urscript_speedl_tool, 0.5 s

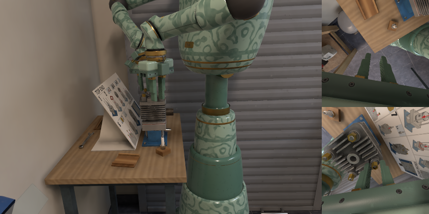R -82 251 1069, 4 99 11, -92 -1 38, 22. L -20 214 781, 0 100 0, 75 0 66, 22. Base. Camera 485, -1 31 95, 100 4 0

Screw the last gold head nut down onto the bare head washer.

speedl(in_tool([0.003, -0.001, 0.002, 0.01, 0.19, 0.00]), a=5) # right
rq_move(203) # right
speedl(in_tool([0.000, 0.000, 0.000, 0.00, 0.00, 0.00]), a=5) # left
rq_move(203) # left
set_base([0.000, 0.000, 0.000])
